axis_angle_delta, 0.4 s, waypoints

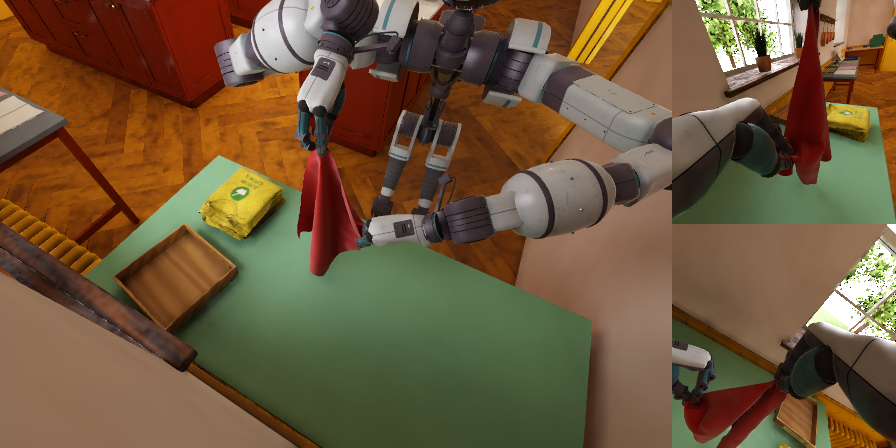R 669 -192 527, 19 -2 -98, 97 -13 19, 0, tips 20 50 153, 31 62 155, 5 59 154. L 692 -47 298, -24 -39 -89, -60 78 -18, 0, tips 20 -48 153, 30 -64 155, 6 -65 154. Base. Camera 1140 15 974, -54 -19 -82, -36 93 2

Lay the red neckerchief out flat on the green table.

right position: 0.0 0.0 0.0; thumb: 0.3 2.0 -0.7; index: -0.2 -1.4 -0.6; middle: 0.1 -0.5 -0.3
left position: 0.0 0.0 0.0; gripper: 3.6; thumb: 0.2 1.8 0.0; index: -0.1 -2.1 -0.1; middle: 0.0 -2.1 0.0
base: 0.0 0.0 0.0
